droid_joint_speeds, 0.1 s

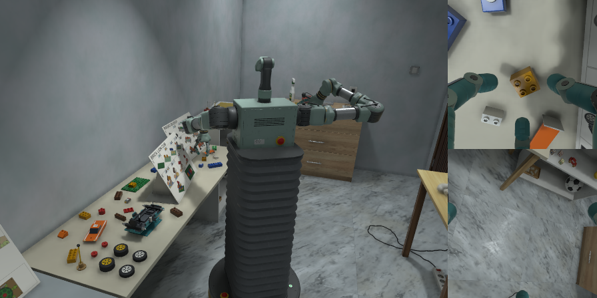R joints 88 102 -62 134 -99 85 -127, 347 -382 392, 51 30 -81, 70 -69 18, 142, tips 0 -82 147, 71 41 147, -71 41 147. L joints 67 21 -72 52 -143 100 80, 622 207 61, -1 -1 -100, 13 99 -1, 60, tips 0 38 147, 33 -19 147, -33 -19 147. Torso joints 429. Base. Camera -1411 493 901, 91 -19 -37, -20 -98 2

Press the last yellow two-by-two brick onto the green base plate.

[0.00, 0.00, 0.00, -0.01, 0.00, 0.00, 0.00, 0.00, 0.000, 0.000, 0.000, 0.000, 0.000, 0.000, 0.000, 0.000, 0.000, 0.01, -0.04, -0.01, -0.08, 0.01, 0.01, -0.03, 0.58, 0.000, 0.000, 0.000, 0.000, 0.000, 0.000, 0.000, 0.000, 0.000, 0.000, 0.000, 0.000, 0.00]
